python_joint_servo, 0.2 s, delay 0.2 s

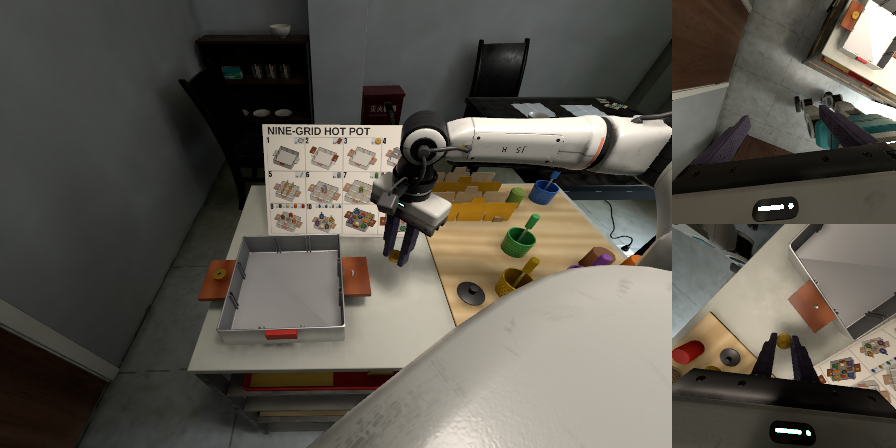R joints 82 79 -88 122 -94 86 -56, 360 -350 131, -1 0 -100, 99 16 -1, 26. L joints -1 130 40 100 -40 111 -145, 302 322 497, 0 0 -100, 0 -100 0, 128. Torso joints 401. Base. Head -34 45. Camera 137 -46 573, 59 -40 -70, -57 -82 0
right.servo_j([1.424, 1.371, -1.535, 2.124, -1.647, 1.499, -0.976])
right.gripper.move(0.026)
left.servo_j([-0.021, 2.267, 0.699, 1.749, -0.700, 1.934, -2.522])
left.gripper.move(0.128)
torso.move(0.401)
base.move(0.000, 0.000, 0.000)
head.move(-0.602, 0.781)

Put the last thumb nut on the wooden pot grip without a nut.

right.servo_j([1.438, 1.134, -1.597, 1.976, -1.680, 1.453, -1.157])
right.gripper.move(0.013)
left.servo_j([-0.021, 2.266, 0.698, 1.750, -0.700, 1.934, -2.522])
head.move(-0.600, 0.780)
